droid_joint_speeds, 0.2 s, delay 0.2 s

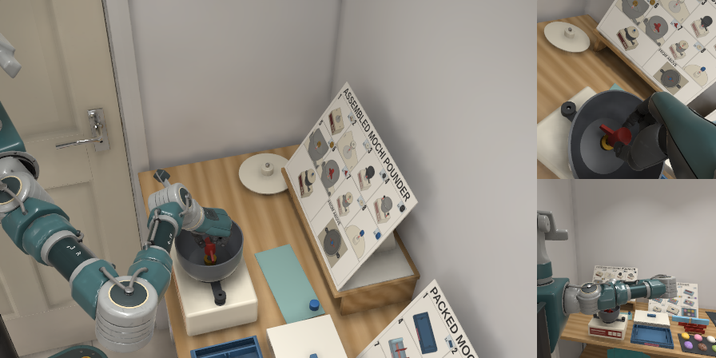R joints 109 81 -123 136 50 -60 73, 420 -238 189, -6 8 -100, 99 -9 -6, 9, tips 16 30 124, 15 64 125, 6 45 62, -10 43 56, -22 42 51. Torso joints 798. Base. Camera -43 -1171 1449, 39 58 -71, 85 -53 3

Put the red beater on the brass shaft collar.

[-0.11, -0.03, -0.04, -0.04, -0.15, 0.08, 0.08, 1.00, 0.000, 0.000, 0.000, 0.000, 0.000, 0.000, 0.000, 0.000, 0.000, 0.000, 0.000, 0.000, 0.000, 0.000, 0.000, 0.000, 0.000, 0.000, 0.00]
